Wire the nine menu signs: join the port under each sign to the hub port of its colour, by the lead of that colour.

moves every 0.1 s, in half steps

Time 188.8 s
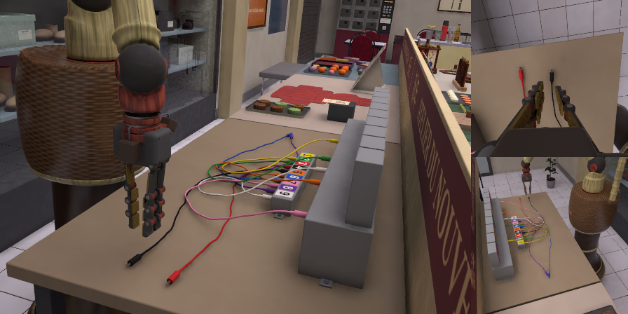C520 R462603436500600501409500542026e435454499

R491538501498506501500
R497518502
R500502503
hold
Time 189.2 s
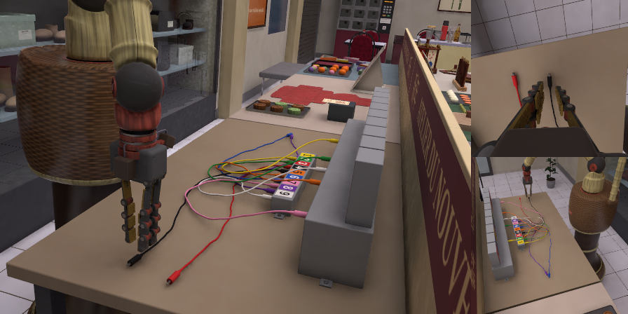C520 R461609436500600500411500545026e435458497

R500496503
hold
R498498501500500500493
R498502501
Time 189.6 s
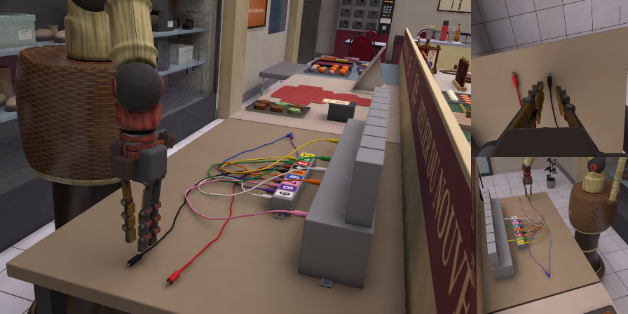C520 R461609436500600500411500545026e435458497

R497508502500498500500
R497522502
R495536504500498500500
R497534502
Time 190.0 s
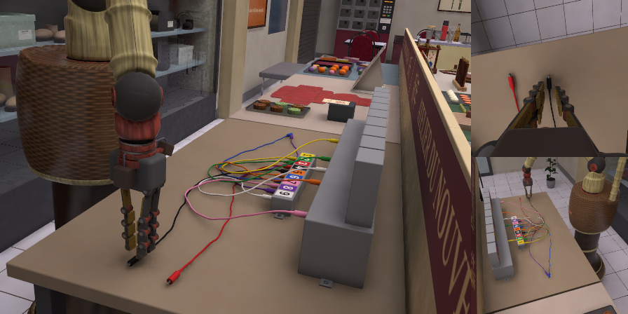C520 R461615436500600501410499544020e436462495

R500520503499498498480
R500506503
R498500504
hold
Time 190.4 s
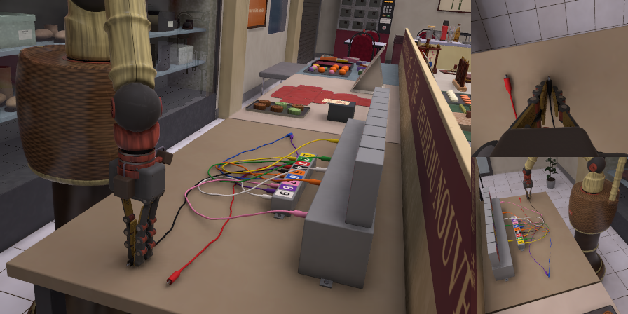C520 R461618436500600500410500543011e436464495

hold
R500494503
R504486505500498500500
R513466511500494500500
